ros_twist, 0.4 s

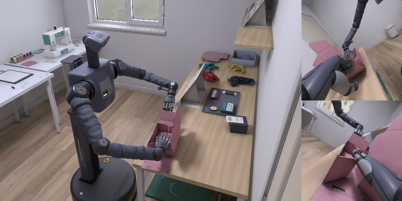R 509 -57 4, -14 45 -88, 0 89 45, 29, tips 53 104 74, 27 144 97, 5 153 102, -17 144 97, -40 123 85. L 445 247 90, 4 -45 -89, -7 89 -45, 34, tips 15 -23 124, 21 -71 125, 4 -71 125, -13 -72 122, -28 -74 109. Base. Camera 906 -1247 1085, -31 81 -50, 93 36 -1

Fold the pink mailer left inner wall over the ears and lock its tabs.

right_twist: {linear: {x: 0.017, y: 0.002, z: -0.005}, angular: {x: 0.01, y: -0.16, z: 0.02}}
right_gripper: {position: 0.030}
right_thumb: {thumb_x: 0.006, thumb_y: -0.001, thumb_z: -0.002}
right_index: {index_x: 0.000, index_y: 0.000, index_z: 0.000}
right_middle: {middle_x: 0.000, middle_y: 0.000, middle_z: 0.000}
right_ring: {ring_x: 0.000, ring_y: 0.000, ring_z: 0.000}
right_little: {little_x: 0.000, little_y: 0.000, little_z: 0.000}
left_twist: {linear: {x: 0.010, y: -0.127, z: 0.019}, angular: {x: -0.27, y: -0.01, z: 0.00}}
left_gripper: {position: 0.034}
left_thumb: {thumb_x: 0.000, thumb_y: 0.000, thumb_z: 0.000}
left_index: {index_x: 0.000, index_y: 0.000, index_z: 0.000}
left_middle: {middle_x: 0.000, middle_y: 0.001, middle_z: 0.002}
left_ring: {ring_x: 0.000, ring_y: 0.000, ring_z: 0.000}
left_little: {little_x: 0.000, little_y: 0.000, little_z: 0.000}
cmd_vel: {linear: {x: 0.000, y: 0.000}, angular: {z: 0.000}}
